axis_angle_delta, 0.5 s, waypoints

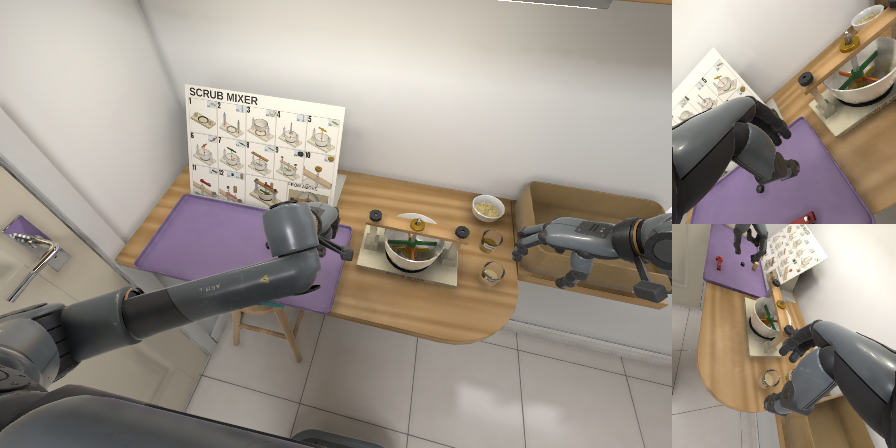R 491 -291 193, 0 0 -100, 62 79 0, 62, tips 16 7 124, 27 86 125, 6 86 124, -13 40 67. L 503 115 136, 4 1 -100, -100 8 -4, 32, tips 17 -22 124, 26 -71 125, 6 -71 125, -13 -40 66. Base. Head 11 53. Camera 123 15 714, 59 12 -80, 20 -98 0

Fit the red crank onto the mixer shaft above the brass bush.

right position: 0.0 0.0 0.0; rotation: -0.94 -0.31 -0.11 0.1; gripper: 6.2; thumb: 0.0 0.1 0.0; index: 0.0 0.0 0.0; middle: 0.0 0.0 0.0; ring: 0.0 0.0 0.0
left position: -5.5 12.0 -8.3; rotation: -0.16 0.21 0.96 1.7; gripper: 3.2; thumb: 0.0 0.0 0.0; index: 0.0 0.0 0.0; middle: 0.0 0.0 0.0; ring: 0.0 0.0 0.0
base: 0.0 0.0 0.0
head: -0.2 0.0
